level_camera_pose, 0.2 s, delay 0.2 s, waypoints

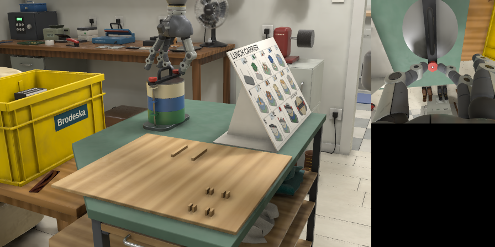R -37 238 1401, -4 100 2, -83 -4 56, 22, tips 0 -25 175, 30 100 174, 0 20 177, -30 94 176. Base. Camera 415, -1 30 95, 100 2 0
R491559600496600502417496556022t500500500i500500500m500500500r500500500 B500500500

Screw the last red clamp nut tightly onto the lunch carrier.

R488550595496600502418496556029t500497500i500506496m500505500r500508496
